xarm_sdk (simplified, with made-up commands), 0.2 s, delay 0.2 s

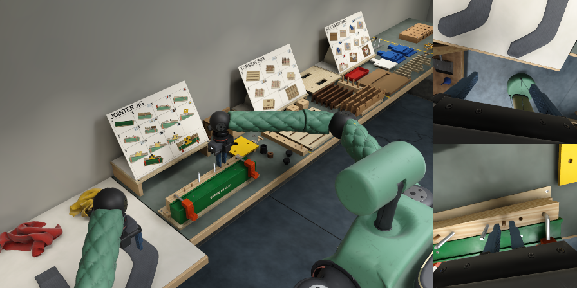R 864 -210 114, 0 0 -100, 0 -100 0, 19. L 599 450 273, 0 0 -100, 0 -100 0, 110. Base. Camera -220 821 1264, 60 -56 -58, -69 -72 -3
right.set_servo_cartesian([864.5, -209.8, 113.9, 179.8, -0.2, 0.0])
right.set_gripper_position(150)
left.set_servo_cartesian([599.3, 450.2, 272.8, -180.0, 0.1, 0.1])
left.set_gripper_position(850)
base.move(0.0, 0.0, 0.0)

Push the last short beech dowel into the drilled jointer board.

right.set_servo_cartesian([850.5, -260.1, 142.5, 179.8, -0.2, 0.0])
right.set_gripper_position(188)
left.set_servo_cartesian([598.8, 450.4, 273.0, -180.0, 0.1, 0.1])
